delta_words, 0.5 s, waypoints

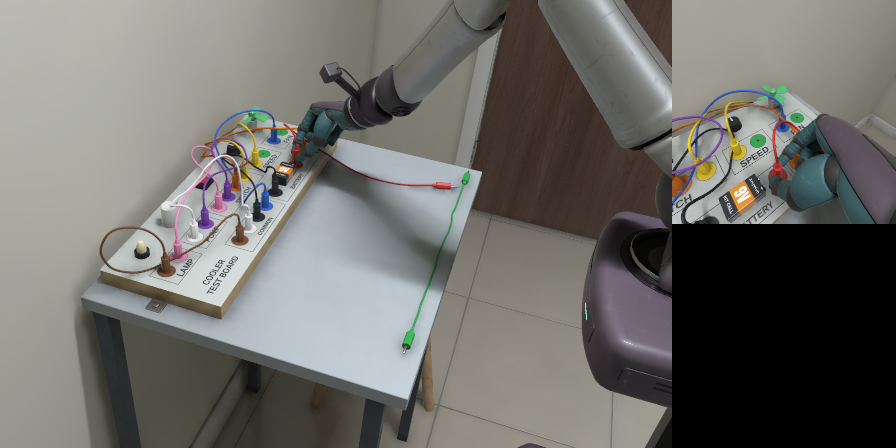R -21 663 1057, -53 83 -18, -28 3 96, 5, tips 15 32 124, 16 60 125, 6 44 72, -10 41 64, -21 40 58. Base. Camera 1534, 4 61 79, 100 -7 0

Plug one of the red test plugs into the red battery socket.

R left 4 up 18 tipaway 7 tipright 21 open 2t500499500i499504501m500500502r500499502l500500501 B499500500
